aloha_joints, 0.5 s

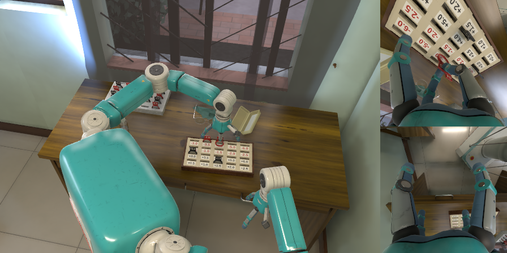R joints 75 71 -42 119 103 -108 -23, 397 -278 181, 0 0 -100, 0 100 0, 126, tips 0 -73 123, 72 0 123, 0 72 123, -72 0 123. L joints 95 41 -76 85 -84 89 -65, 514 114 103, -1 0 -100, -63 -78 0, 0, tips 0 6 123, 76 0 121, 0 -7 124, -75 0 122. Torso joints 303. Base. Camera -80 -592 1197, 35 56 -75, 85 -53 0
[1.658, 0.709, -1.318, 1.490, -1.462, 1.558, -1.130, 0.00, 0.000, 0.006, 0.123, 0.076, 0.000, 0.121, 0.000, -0.007, 0.124, -0.075, 0.000, 0.122, 1.304, 1.237, -0.727, 2.082, 1.791, -1.878, -0.404, 1.00, 0.000, -0.073, 0.123, 0.072, 0.000, 0.123, 0.000, 0.072, 0.123, -0.072, 0.000, 0.123, 0.303, 0.000, 0.000, 0.000]

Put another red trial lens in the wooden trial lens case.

[1.647, 0.711, -1.321, 1.499, -1.472, 1.544, -1.127, 0.00, 0.000, -0.002, 0.119, 0.076, 0.000, 0.122, 0.000, 0.004, 0.117, -0.075, 0.000, 0.122, 1.304, 1.237, -0.727, 2.082, 1.791, -1.878, -0.404, 1.00, 0.000, -0.073, 0.123, 0.072, 0.000, 0.123, 0.000, 0.072, 0.123, -0.072, 0.000, 0.123, 0.303, 0.000, 0.000, 0.000]
